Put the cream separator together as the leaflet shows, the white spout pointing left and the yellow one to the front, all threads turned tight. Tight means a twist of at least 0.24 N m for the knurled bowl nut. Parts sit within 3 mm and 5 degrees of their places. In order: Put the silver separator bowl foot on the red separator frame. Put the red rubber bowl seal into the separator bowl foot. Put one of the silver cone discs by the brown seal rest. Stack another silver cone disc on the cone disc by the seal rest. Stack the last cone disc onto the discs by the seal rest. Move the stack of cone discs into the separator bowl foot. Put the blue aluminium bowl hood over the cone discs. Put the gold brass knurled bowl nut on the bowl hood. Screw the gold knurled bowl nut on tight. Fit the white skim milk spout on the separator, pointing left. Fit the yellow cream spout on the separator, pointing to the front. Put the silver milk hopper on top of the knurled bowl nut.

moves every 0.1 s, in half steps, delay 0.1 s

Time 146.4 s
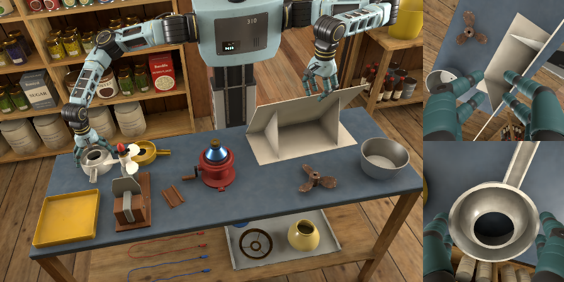C543 R361725482500600500414500449111t518432630i519571629m481570629r481431629e389638546 L575661476500600500434500576026t519521631i519479631m481479631r481521631e633616525

Rt500501500i500498501m500494502r500505501
Rt500499500i500499500m500499500r500505500
Rt500505502i500493503m500494503r500504502
Rt500512503i500485505m500486505r500511504
Rt500517504i500477506m500477506r500520506
Rt500517504i500475506m500475506r500523506
hold
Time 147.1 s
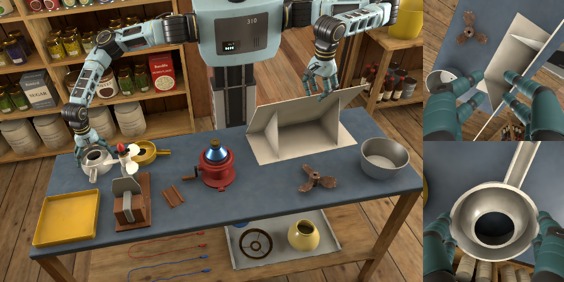C543 R361725482499600500414499449111t518436631i519567631m481567631r481436632e389638546 L575661476500600500434500576026t519521631i519479631m481479631r481521631e633616525

Rr500521505
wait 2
R503478501
R507450501500498500500
R517410498500494500500
R529380498500490500500e505492538
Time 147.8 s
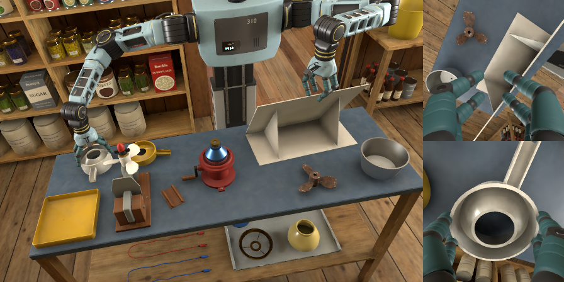C543 R362722481499600500414499449111t518436631i519567631m481567631r481436632e389638547 L574661476500600500434500576026t519521631i519479631m481479631r481521631e633616525

R538358495500488500500e505494536
R545350494500486500500e503494523
R549348494502482499500e501494511
R555350493502480499500e498492496
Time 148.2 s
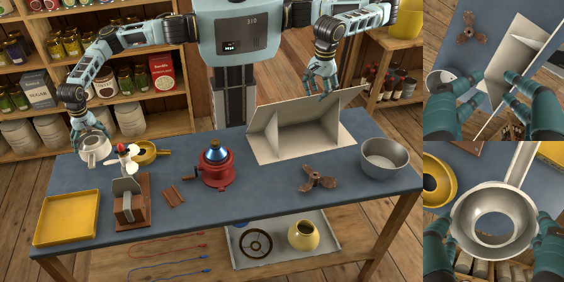C543 R368697480499600499418499443111t519436631i519567631m481567631r481436632e390636554 L575661476500600500434500576026t519521631i519479631m481479631r481521631e633616525

R568354491502476499500e495486487
R582362488502472499500e492462484
R601380485502464499500e490448476
R621402481502456499500e488442470
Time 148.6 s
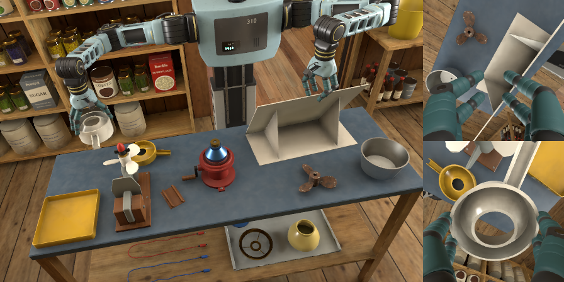C543 R379673478499600499427499431111t518436631i519567631m481566631r481436632e389632553 L574661476500600500434500576026t519521631i519479631m481479631r481521631e633616525

R640432478502450499500e490454460
R652460475501446497500
R658480477501444497500
R660492478501442497500
